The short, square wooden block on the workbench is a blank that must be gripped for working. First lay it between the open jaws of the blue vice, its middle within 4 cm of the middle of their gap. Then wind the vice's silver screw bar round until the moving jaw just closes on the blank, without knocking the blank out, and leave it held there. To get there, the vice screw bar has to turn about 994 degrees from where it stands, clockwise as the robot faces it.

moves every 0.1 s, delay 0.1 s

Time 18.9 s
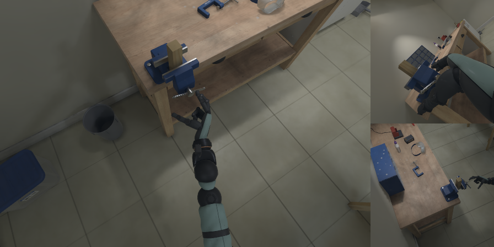C569 R499650319430498571571495570096t515488623i526604625m505606626r489540566l473538559e524651182

R475528495495483505500
R470519506495484505500
R472503515497489503500
R479490518
R487491511
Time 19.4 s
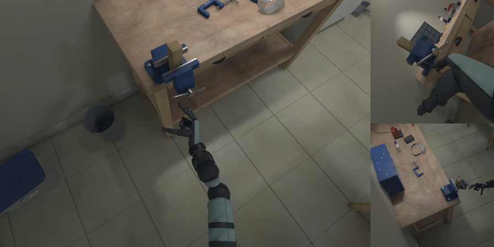C569 R485661317413494548548507587096t515488623i526604625m505607626r489540566l473538559e523651188

hold
R501500500
hold
hold
hold
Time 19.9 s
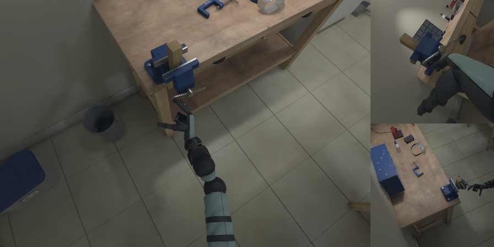C569 R482659320412495548547507588096t515488623i526604625m505607626r489540566l473538559e523651191

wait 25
R501486501
R504471502
R514464509
R526459518i500503499
R538471527501500499500i501505498
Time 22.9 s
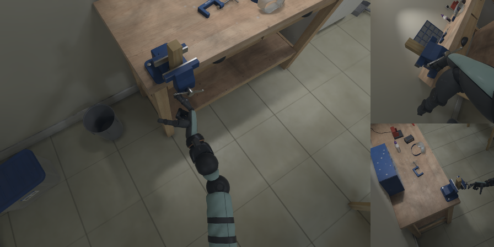C569 R485650321412495548547509588096t515488623i526601626m505607626r489540566l473538559e523651192

R545489531i501506498
R545511532i500502499m500512497
R538530528m500521496
R523546518m500529495
R504556505m500527494
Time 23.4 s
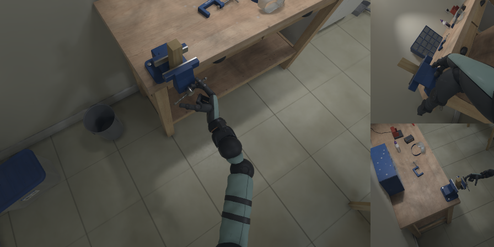C569 R504648334412495548547507588096t515488623i526606624m505591627r489540566l473538559e528650207

R482549489
R468539480
R459519474m500500499
R454501471i500496502m500495502
R457478474i499489504m500491503
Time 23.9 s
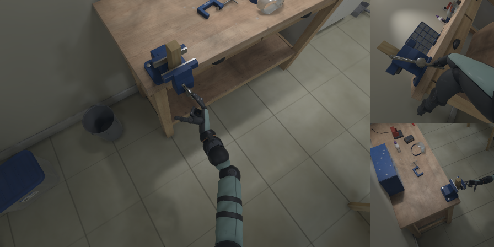C569 R495669329413496548548506588096t515488623i527615620m505619621r489540566l473538559e525650203

R465458481i498482508m500490504
R483445493i498478509
R502441505i498478508m500496501
R521453517i498485504
R536470525i500496501m500499500
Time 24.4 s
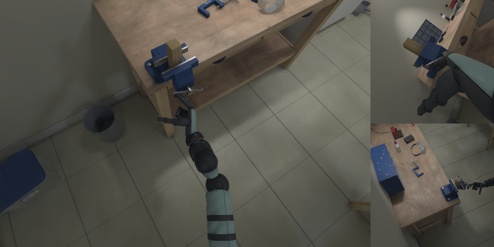C569 R484649322412496548547510587096t515488623i525599626m505607625r489540566l473538559e523651193

R544488530i500505499
R547507533i501510498m500513498
R539529528i501510497m500522496
R526546520m500530495
R504555506m500530494
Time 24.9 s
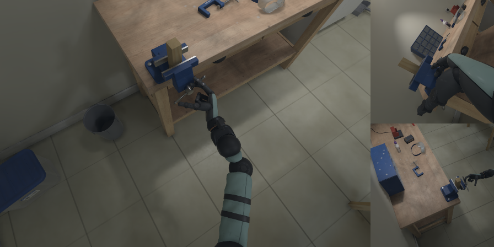C569 R503648334412495548547507588093t515487623i526603625m505589627r489540566l473538559e528650207

R484550491i500501500m500515496
R468538480
R459522474m500499500
R454500471m500494502
R454480472i499489504m500489503
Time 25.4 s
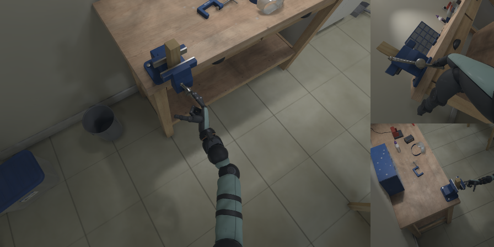C569 R495669330413496548548506587096t515488623i527615620m505620621r489540566l473538559e525650205

R465459481i498484506m500489503
R481445492i498481507
R502444504i498482507m500496501
R520451515i499487504
R536469524i500496501
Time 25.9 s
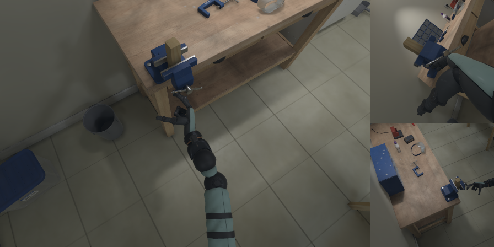C569 R483650324412496548547510588096t515488623i525599626m505607625r489540566l473538559e523651194

R544484531i500504499
R546505533i501509497m500513498
R541525530i501509497m500523497
R526543521m500532496
R509554509i500503499m500536494
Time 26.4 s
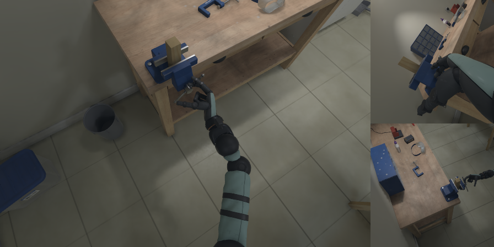C569 R504650337412495548548507588096t515487623i526604625m505594627r489540566l473538559e528649210

R485549491m500518494
R470539481m500508497
R459521474m500499500
R454504471m500494503
R457485473i499490504m500488504
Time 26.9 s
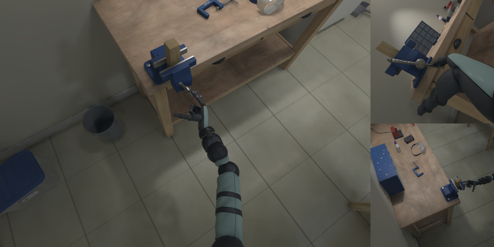C569 R494669332413496548548506588096t515488623i527614621m505621620r489540566l473538559e525650206

R465470480m500488504
R478468488i498481508
R489476494i498481507m500495501
R496488498i499487504
Ri500499500m500499500
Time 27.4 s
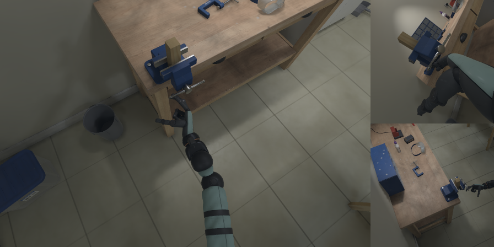C569 R480659323412496548547508588096t515488623i526602625m505607625r489540566l473538559e523651195

Ri500504499
R500499500i501506498
Ri501505498
Ri501506498
Ri500503499
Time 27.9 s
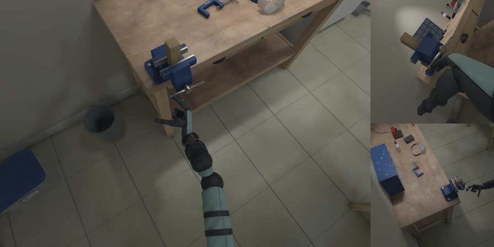C569 R480658323412496548547508588096t515488623i526602625m505606625r489540566l473538559e523651195

Ri500501500
Ri500499500
Ri500498501
R500499500i500497501
R500497500i500496501
R499495500i500498500
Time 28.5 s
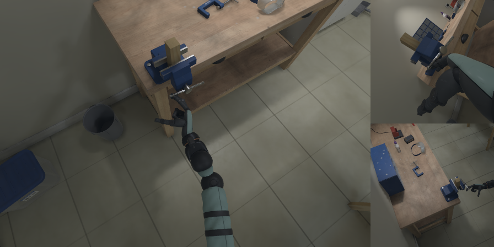C569 R480658323412496548547508588096t515488623i525601625m505606625r489540566l473538559e523651195

R499495500i500498500
R499497500
Ri500498501
Ri500498501
Ri500497501
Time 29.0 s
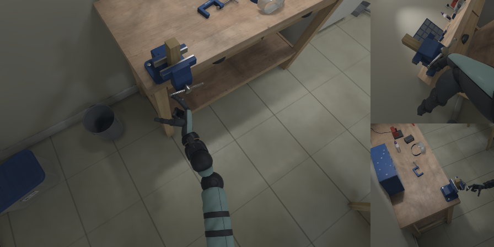C569 R480656323412496548547508588096t515488623i525598626m505606625r489540566l473538559e523651194

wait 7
R500499500
Ri500505499
Ri501507498
Ri501509498
Ri501507498
Ri501506498
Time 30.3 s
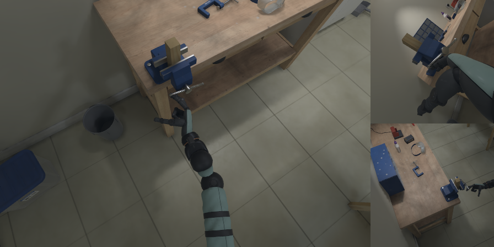C569 R480656323412496548547508588096t515488623i526602625m505606625r489540566l473538559e523651194

hold
Ri501505498
R500500500
Ri501506497
hold
Ri501506497
Ri501507497
hold
Ri501507497
hold
Ri501507497
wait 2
R502503498
